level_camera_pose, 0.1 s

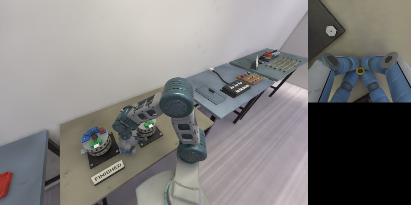R -143 672 309, -1 100 0, -78 0 -62, 10, tips 0 -13 159, 15 0 158, 0 16 158, -15 0 159. Base. Camera 692, 0 68 73, 100 0 0
R464668327499600500422500438010t500500500i500500500m500500500r500500500 B500500500

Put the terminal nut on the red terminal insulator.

R464668327499600500422500438000t500509494i486500491m500485491r514500491
